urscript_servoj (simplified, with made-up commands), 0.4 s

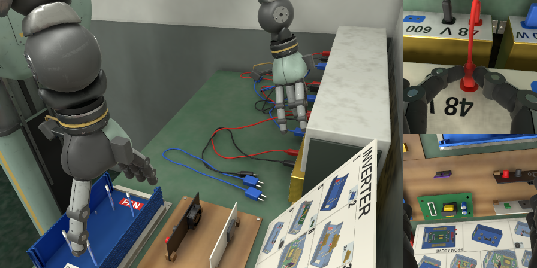R joints 124 50 -125 117 -74 15 62, 474 -282 215, 0 0 -100, 0 100 0, 126, tips 0 -75 145, 23 74 147, 0 74 147, -23 74 147. L joints 102 32 -113 88 -58 -4 54, 674 171 155, 35 -8 -93, 6 100 -6, 7, tips 0 12 143, 23 -78 145, 0 -12 145, -23 -77 145. Torso joints 776. Base. Camera 759 -521 567, -38 73 -57, 91 42 -7
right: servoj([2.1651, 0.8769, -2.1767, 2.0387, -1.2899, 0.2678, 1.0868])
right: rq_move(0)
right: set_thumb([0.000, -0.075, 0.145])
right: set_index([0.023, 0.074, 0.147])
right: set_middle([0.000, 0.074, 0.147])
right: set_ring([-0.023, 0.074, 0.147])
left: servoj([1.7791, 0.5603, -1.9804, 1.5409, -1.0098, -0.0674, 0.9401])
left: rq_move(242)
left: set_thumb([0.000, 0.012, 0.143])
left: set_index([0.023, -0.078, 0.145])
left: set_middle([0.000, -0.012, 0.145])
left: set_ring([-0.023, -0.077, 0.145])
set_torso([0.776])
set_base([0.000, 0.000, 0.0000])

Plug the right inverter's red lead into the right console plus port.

right: servoj([2.1653, 0.8771, -2.1766, 2.0399, -1.2901, 0.2675, 1.0876])
left: servoj([1.7813, 0.5616, -1.9792, 1.5447, -1.0134, -0.0661, 0.9419])
left: rq_move(255)
left: set_thumb([0.000, -0.014, 0.128])
left: set_middle([0.000, 0.028, 0.118])
set_base([0.000, 0.000, 0.0004])
